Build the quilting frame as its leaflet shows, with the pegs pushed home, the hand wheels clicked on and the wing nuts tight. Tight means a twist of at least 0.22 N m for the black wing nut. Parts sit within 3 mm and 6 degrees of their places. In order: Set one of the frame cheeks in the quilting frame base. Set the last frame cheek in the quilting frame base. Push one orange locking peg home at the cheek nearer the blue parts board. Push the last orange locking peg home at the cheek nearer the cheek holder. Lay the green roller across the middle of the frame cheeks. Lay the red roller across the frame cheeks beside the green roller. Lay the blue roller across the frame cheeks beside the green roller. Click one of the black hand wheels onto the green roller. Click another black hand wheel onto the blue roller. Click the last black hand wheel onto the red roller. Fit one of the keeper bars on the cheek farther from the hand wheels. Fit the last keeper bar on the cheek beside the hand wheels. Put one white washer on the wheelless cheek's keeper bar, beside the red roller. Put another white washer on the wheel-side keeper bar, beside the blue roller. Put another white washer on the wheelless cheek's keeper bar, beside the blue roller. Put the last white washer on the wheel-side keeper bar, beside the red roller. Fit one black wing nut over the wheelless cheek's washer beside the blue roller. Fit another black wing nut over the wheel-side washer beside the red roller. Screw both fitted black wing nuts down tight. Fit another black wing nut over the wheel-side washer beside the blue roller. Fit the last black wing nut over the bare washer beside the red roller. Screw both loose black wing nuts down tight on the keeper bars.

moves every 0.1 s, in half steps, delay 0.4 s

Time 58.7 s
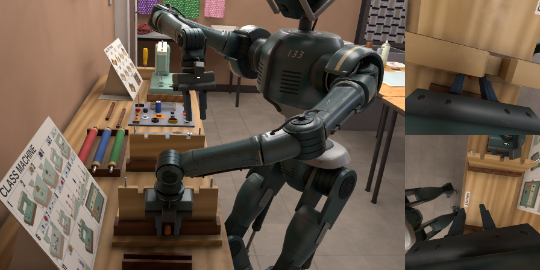C521 R499589518510597479410500456033e467531600 L485647465497596526600500510032e559573453

R418492575507508501500
R416494576507510501500e510508575 L500500500
R420500574507510501500
R420510574508510503500
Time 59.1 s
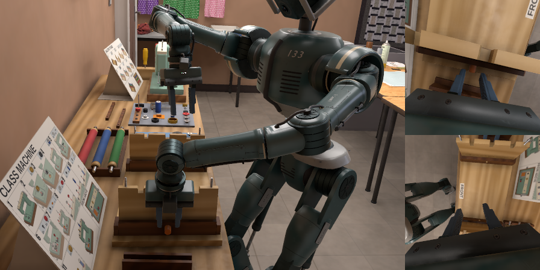C521 R487588528509598482408501461046e467532610 L485638463497597526599500510032e560570451

R421524573510510502500
R424542570510512502500
R430554563508512503500
R433566561508510503500
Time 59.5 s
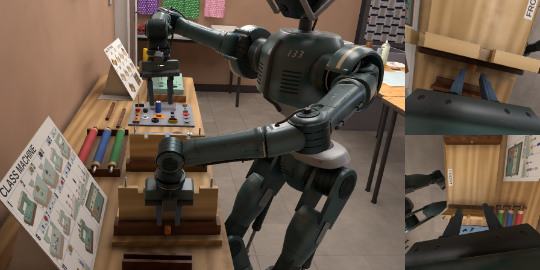C521 R470587545507599486406502467046e468535626 L485638463497596526600500510032e560569451

R436572558508510503500e507522525
R438574557506510504500e506518519
R440574556506510504500 Le502494499
R442574555508510503500
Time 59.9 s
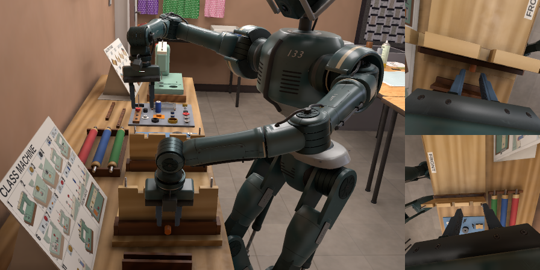C521 R454597559505599491403503475046e470541636 L485638463497596526600500510032e560569451

R440574556508510503500
R441572553506510504500
R443570554506508504500
R457554541503506503500
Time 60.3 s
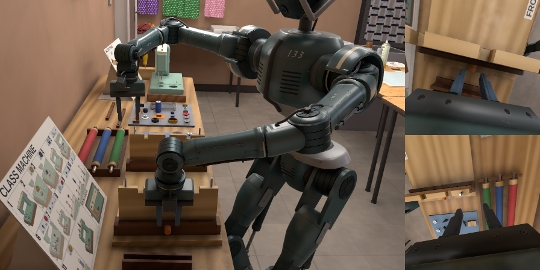C521 R441613572503600496402502482046e472546640 L485638463497597526600500510032e560569451

R471534524503504503500
R485516511
hold
hold
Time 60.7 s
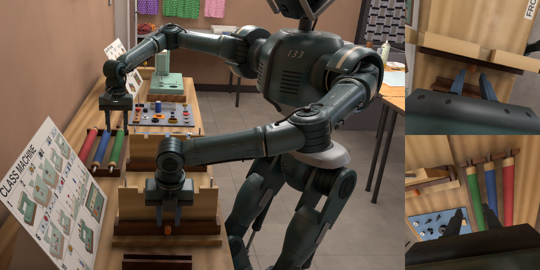C521 R430628583501600501401501489046e471551641 L485638463497597526600500510032e560568451

hold
hold
R500512500
R501526502
R503546503500502500500
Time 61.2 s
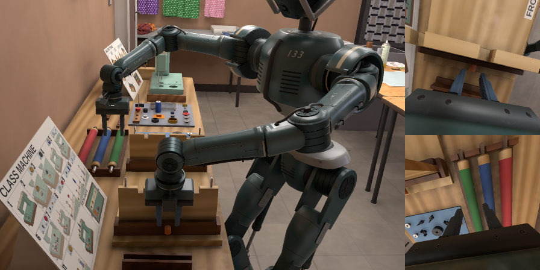C521 R427631585500600502401501490046e471553640 L485638463497597526600500510032e560568451

R503558503
R502560504
R501552502
R501546502
R501544502
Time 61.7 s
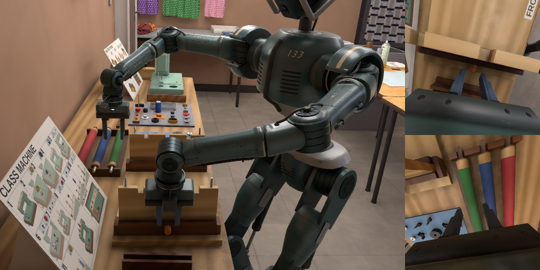C521 R427636586500600502400501491046e470554639 L485638463497597526600500510032e560568451

R500538500
R500528500
R500514500
R500504500
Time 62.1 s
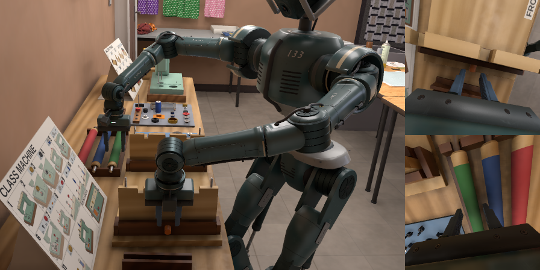C521 R428648586501600502400501491046e469559637 L485638463497597526600500510032e560568451

hold
R500500500500500500460
R500500500500500500460
R500500500500500500460
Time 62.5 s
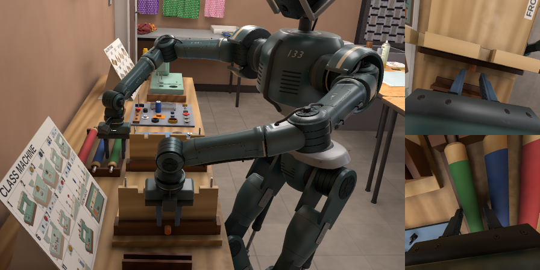C521 R428654586500600502400501491046e469561635 L485638463497597526600500510032e560568451

R500500500
Re499494498
hold
hold
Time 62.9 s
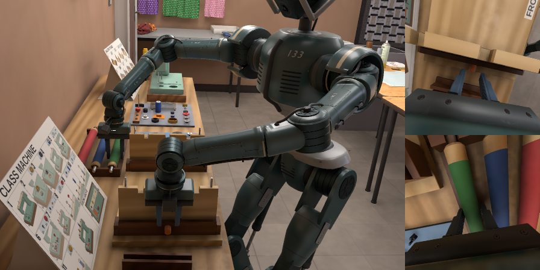C521 R428654586500600502400501491032e469561635 L485638463497597526600500510032e560568451

hold
R500484500 L506500493
R500464500 L513500481
R499436498 L525500464
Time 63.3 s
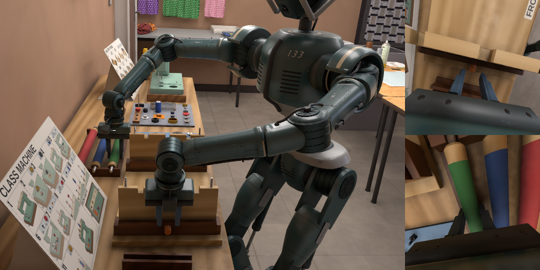C521 R428654586500600502400500491031e469560634 L485638463497597526600500510032e560568451

R501414497 L537500450
R504402494 L541500442
R508400488 L539500445
R511398482e507464510 L529500458
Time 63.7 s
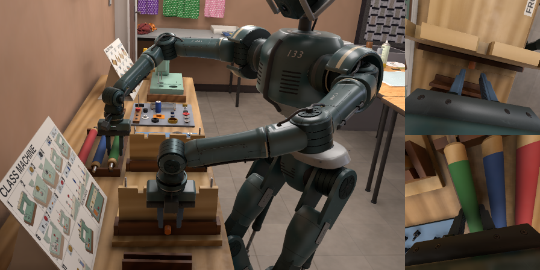C521 R428649586500600502400501491031e469559636 L487638460497597526600500510032e561568450

R515394475500500500500e504464505 L519502474
R521398469e501468497 L509500487
R527404459e496472486
R539420441e494468477
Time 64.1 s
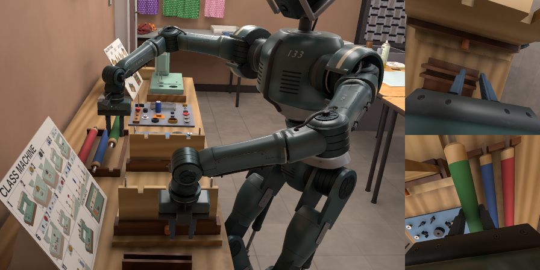C521 R429629584500600502400500491031e471553641 L495638449497596526600500510032e568568445

R547442426500500500500
R554464416
R559484412
R561494408
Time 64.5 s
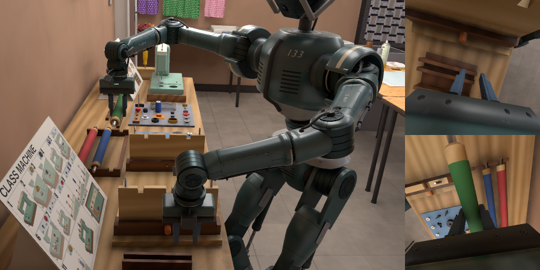C521 R434608577500600501400500491031e472546641 L497638446497596526600500510032e570568444

R561498406
R561500406e486484425
R560504411e489484419
R560508411e493490413
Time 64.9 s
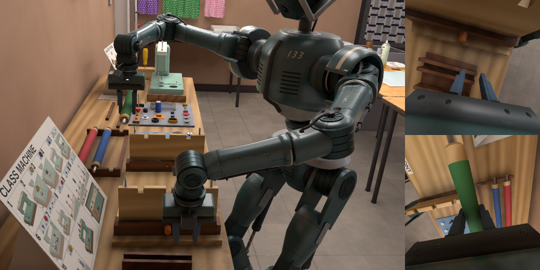C521 R445602559500600501400500491031e469541631 L497638446497597526600500510032e570568444

R560510409500500500500e497498411
R559512407e502498409
R558514410e509500408
R559516412e514504406
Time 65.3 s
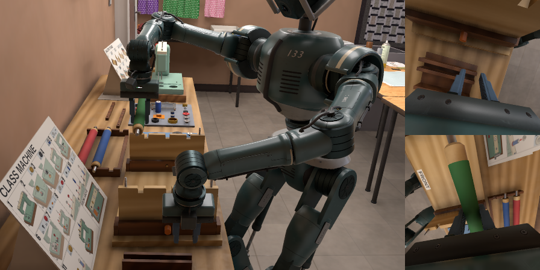C521 R458602539500600501400500491031e465539615 L497638446497597526600500510032e570568444

R559520412e518510410
R552530421e521516416
R542538437500502500500e519520432
R524540465
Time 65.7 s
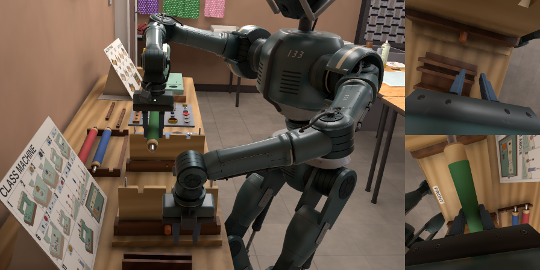C521 R470606520499600501400499491031e466538596 L497638446497597526600500510032e570568444

R508536488
R498522501
hold
R501498502
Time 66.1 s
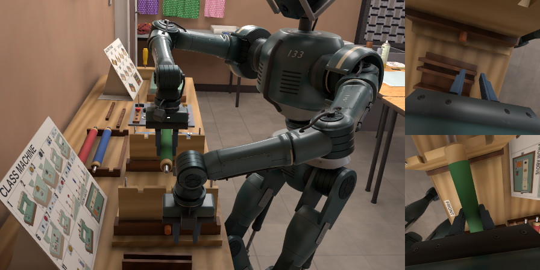C521 R480612504500600501400500492031e470542578 L497638446497597526600500510032e570568444

hold
hold
hold
hold
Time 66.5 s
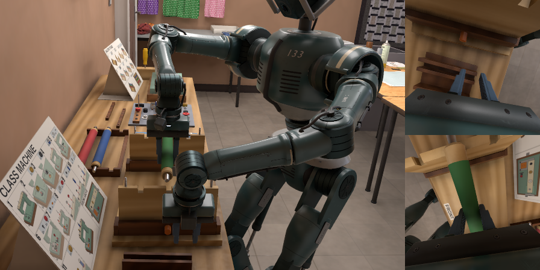C521 R480617504500600500400500492031e470544576 L497638446497597526600500510032e570568444

R501508502
R503520503503498501500
R504524505
R503522503
R501520502
R500520500
R500516500
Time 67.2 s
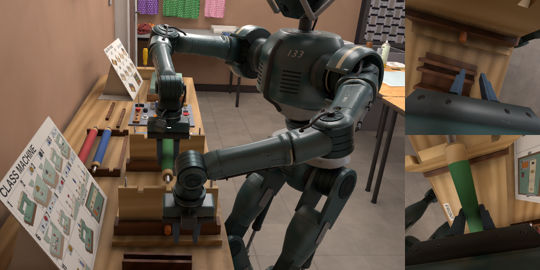C521 R481619504499600501400500492031e470545576 L497638446497597526600500510032e570568444

R500512500
hold
hold
hold
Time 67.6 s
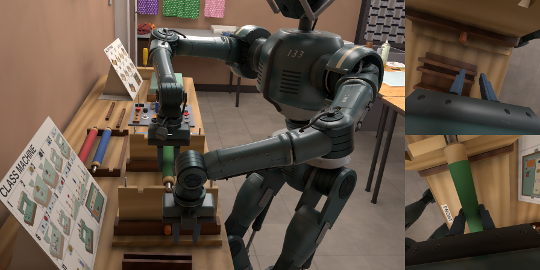C521 R481623504499600501400499491031e470548575 L497638446497597526600500510032e570568444

R500502500497500499515
hold
hold
hold
hold
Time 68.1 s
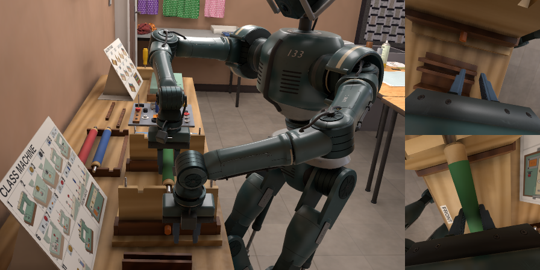C521 R481625504499600502400499491031e470549574 L497638446497597526600500510032e570568444

hold
R500484500
R500466500
R495442504
R488430512
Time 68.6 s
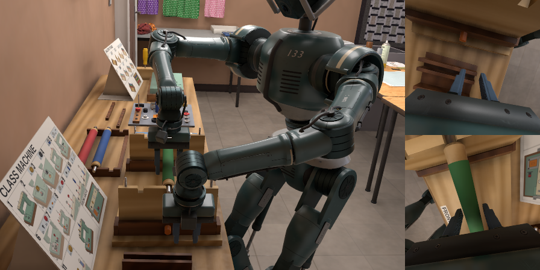C521 R481625504499600501400499491046e470549575 L497638446497596526600500510032e570568444

R465436534
R443454554
R428468568
R425478572
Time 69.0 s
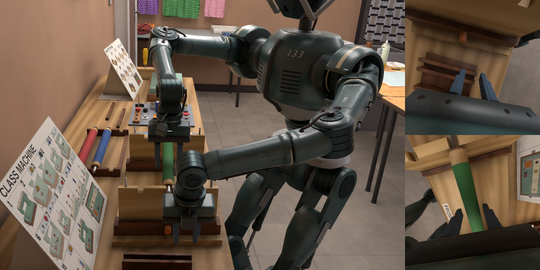C521 R481619505499600501400499491046e470545576 L497638446497596526600500510032e570568444

R423488572e489492571
R423500572
R423512572
R425524572
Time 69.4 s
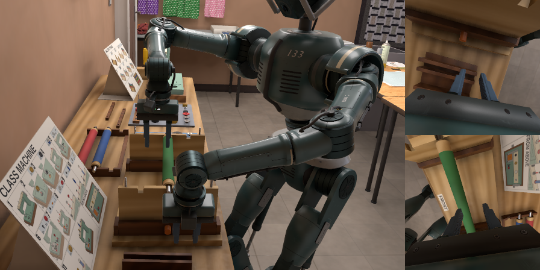C521 R470608515500600500400500491046e467541588 L497638446497596526600500510032e570568444

R425530572
R426532569
R426532569
R424532570501498502500
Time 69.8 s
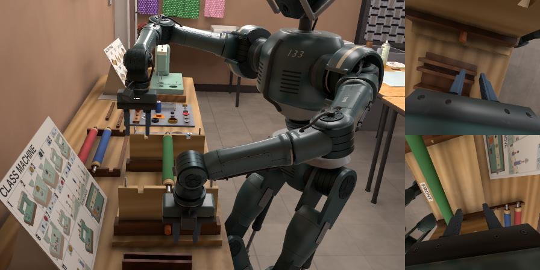C521 R455607530500600500400500491046e464541603 L497638446497596526600500510032e570568444

R427532571
R426532569e502512523
R426532569
R426530569
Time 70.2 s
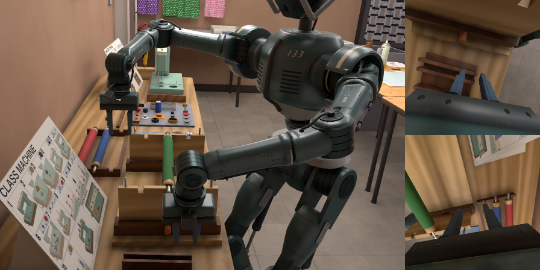C521 R439614545500600501400500491046e464545614 L497638446497596526600500510032e570568444

R427532571
R426532569
R430530567
R432528564
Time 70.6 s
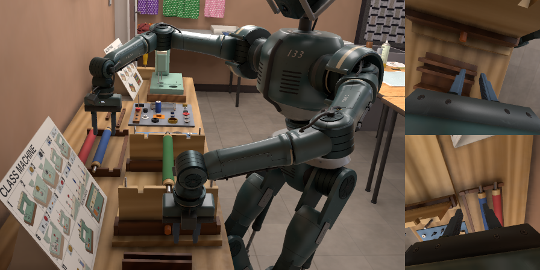C521 R423621560500600501400500490046e465549620 L497638446497596526600500510032e570568444

R447522548
R466514531
R484506514
R495502504
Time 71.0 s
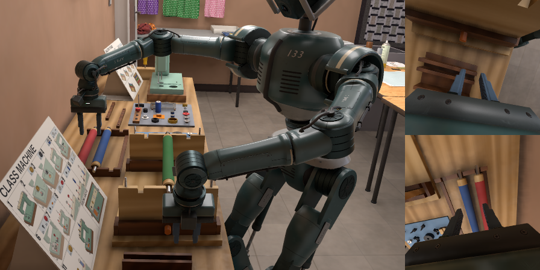C521 R408627575501600501400501491046e464554620 L497638446497597526600500510032e570568444

hold
R500500500502500499500
hold
hold
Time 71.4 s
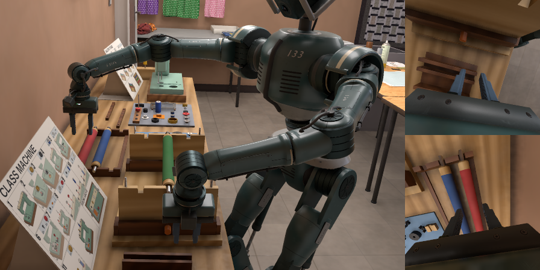C521 R400631583501600501400501491046e464558617 L497638446497597526600500510032e570568444

hold
R501512502
R501526502
R501546502501500502500
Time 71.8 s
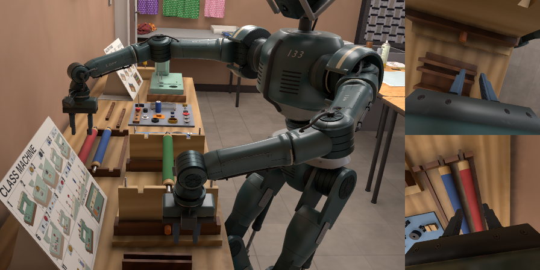C521 R400631583501600501400501490046e464558616 L497638446497597526600500510032e570568444

R501558502
R502560504503500501500
R501554502
R501548502
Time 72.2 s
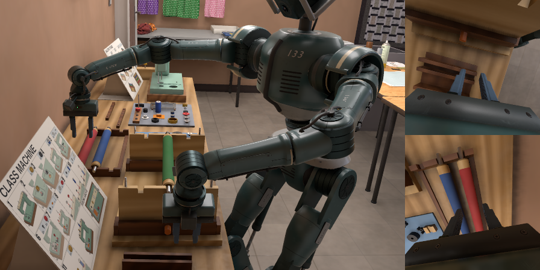C521 R400634583501600501400501490046e464559616 L497638446497597526600500510032e570568444

R501544502
R501536502
R500528500
R500514500
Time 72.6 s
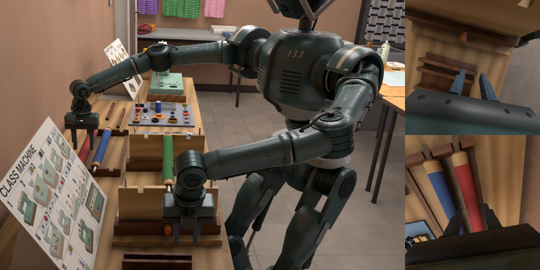C521 R400646583500600503400500490046e464566613 L497638446497597526600500510032e570568444

hold
R499500498
R500500500500500500460
R500500500500500500460
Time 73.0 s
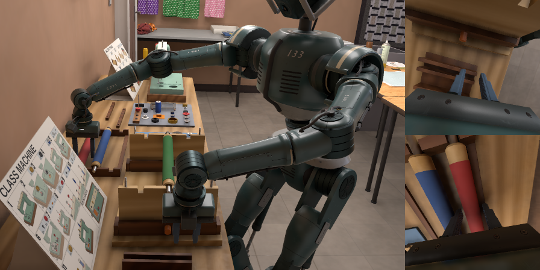C521 R401654584500600503400501490046e465571610 L497638446497597526600500510032e570568444

R500500500500500500460
R500500500500500500465
hold
hold
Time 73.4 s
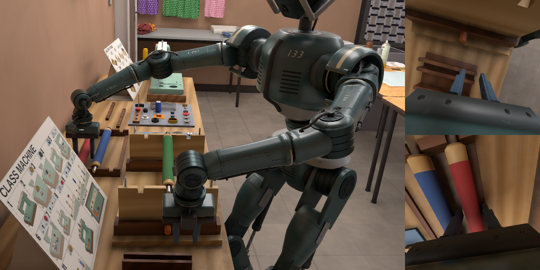C521 R401654584500600503400501490040e465571609 L497638446497597526600500510032e570568444

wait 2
R500484500
R500462500
R501434497
R508416494
R526412479e499436542
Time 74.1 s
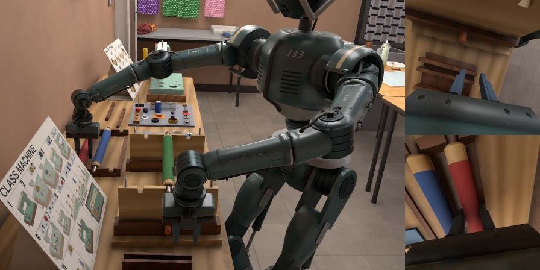C521 R401654584500600503400500490031e465571609 L497638446497597526600500510032e570568444

R546420466
R564430453
R572436445499500498500
R575440442
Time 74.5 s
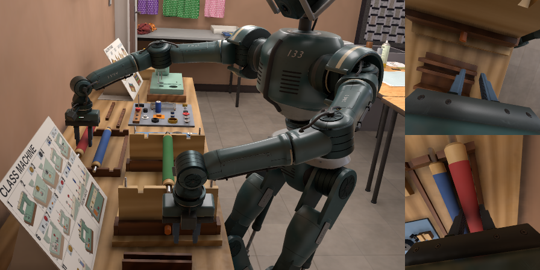C521 R402640583500600502400500491031e464564615 L497638446497596526600500510032e570568444

R576438439
R576438441
R575440442
R574440440e501468488
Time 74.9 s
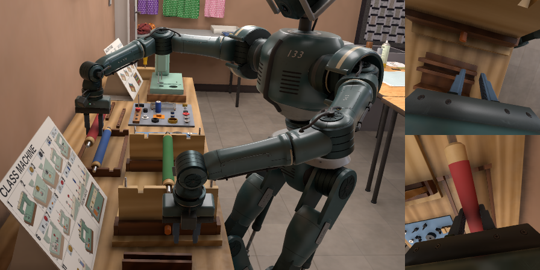C521 R415625572500600502400500491031e465553623 L497638446497596526600500510032e570568444

R576440439e500468480
R577444438e499466470
R579452437
R583464436
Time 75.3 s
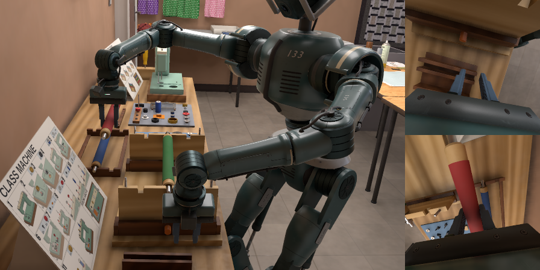C521 R430613560499600502400500491031e466547625 L497638446497597526600500510032e570568444

R586480434
R587494432500500500500
R587506432
R586516434e502492431
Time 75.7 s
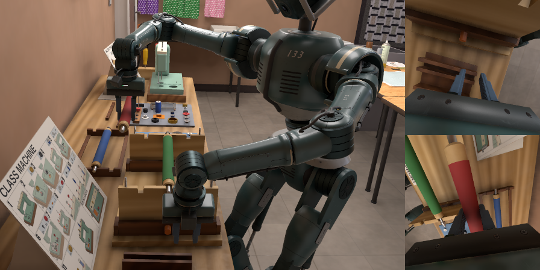C521 R447602547499600502400499491031e466540619 L497638446497596526600500510032e570568444

R586520434e504494428
R586520434e508498422
R586520434e513502417
R586522434e518502415
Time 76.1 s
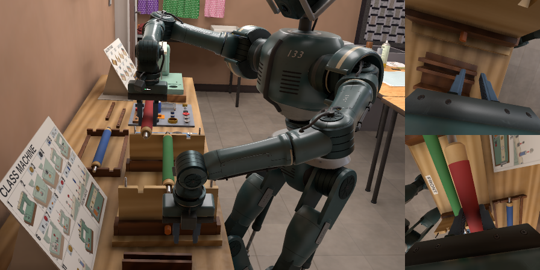C521 R465601532499600502400499491031e465538608 L497638446497597526600500510032e570568444

R583522436
R575530442
R560538453
R536542473
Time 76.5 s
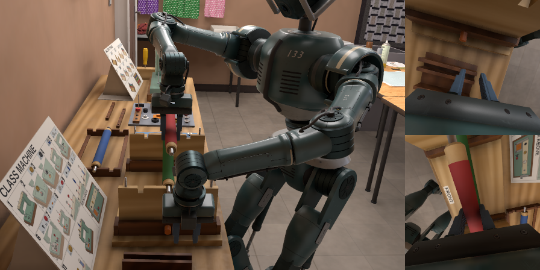C521 R483606518499600502400499491031e467537591 L497638446497597526600500510032e570568444

R513538490
R500522500
hold
hold
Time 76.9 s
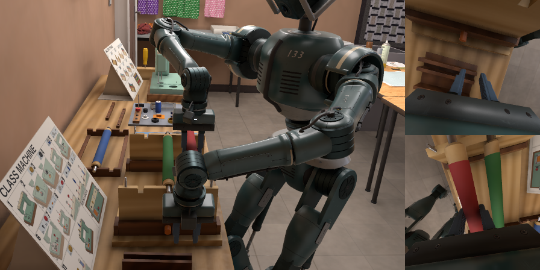C521 R498613506499600501400499491031e471540575 L497638446497597526600500510032e570568444

R500498500
hold
hold
hold
R500508500
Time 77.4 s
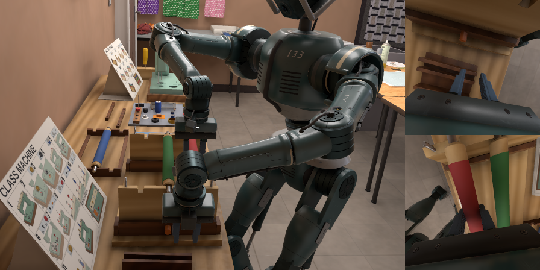C521 R498618506499600501400499491031e472543572 L497638446497597526600500510032e570568444

R500516500503500501500
R500518500
R500518500
R500518500
R500516500
R500512500
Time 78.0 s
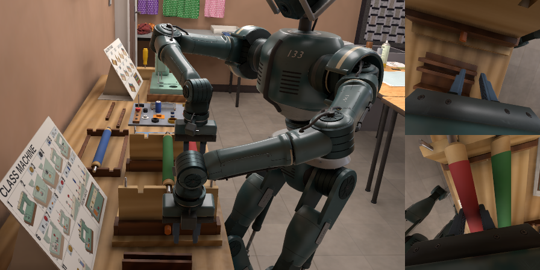C521 R498620506499600502400499491031e472544572 L497638446497597526600500510032e570568444

R500510500
R500506500
hold
hold
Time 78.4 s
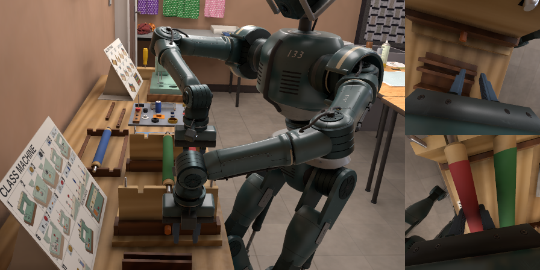C521 R498624506498600502400499491031e472546571 L497638446497597526600500510032e570568444

R500502500498500501515
hold
hold
hold
hold
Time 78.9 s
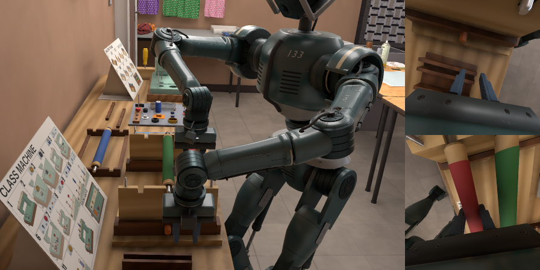C521 R498625506498600502400499491031e472547570 L497638446497597526600500510032e570568444

hold
hold
hold
R500482500
R498462501
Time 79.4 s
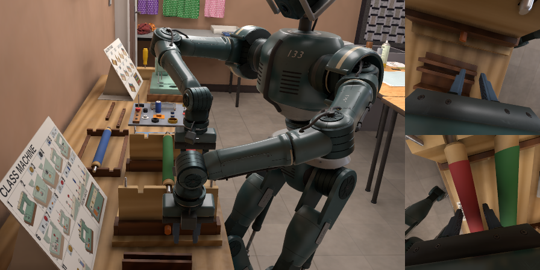C521 R498625506498600502400498491046e472547571 L497638446497597526600500510032e570568444

R494438505
R483426516
R458436539
R435456560
R422470571e475482590
